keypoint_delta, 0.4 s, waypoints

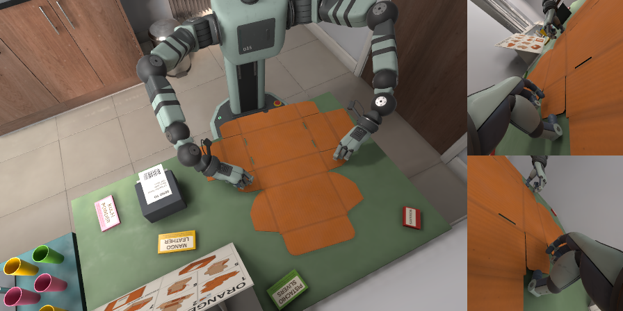R -45 816 382, 27 96 -10, 92 -29 -26, 23, tips 13 14 91, 14 63 91, 5 37 62, -8 34 56. L 279 816 466, -21 96 -21, 69 30 66, 23, tips 13 -15 91, 14 -63 91, 5 -37 63, -8 -34 56. Base. Camera 821, -7 86 51, 100 9 0

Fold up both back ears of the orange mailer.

R542503496506498500498501502t502503500i500500500m500500500r500499500 L534504494496498498503501504t503499500i500500501m501500500r500500500 B500500500
